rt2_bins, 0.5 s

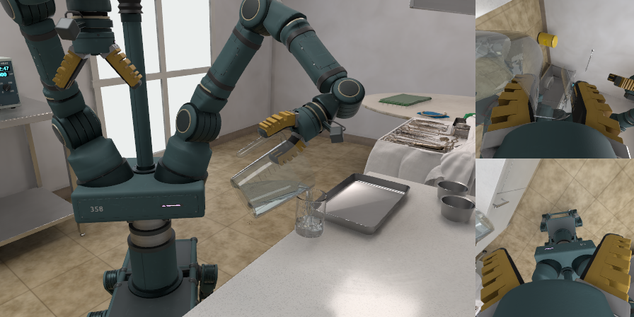R 465 14 354, 0 0 -100, 0 -100 0, 87. L 443 336 230, 28 -87 -42, 12 -40 91, 45. Camera 1145 202 459, -94 8 -34, 9 100 0

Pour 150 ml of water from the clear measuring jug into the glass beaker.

0 128 128 128 128 128 128 1 127 131 130 121 126 128 151
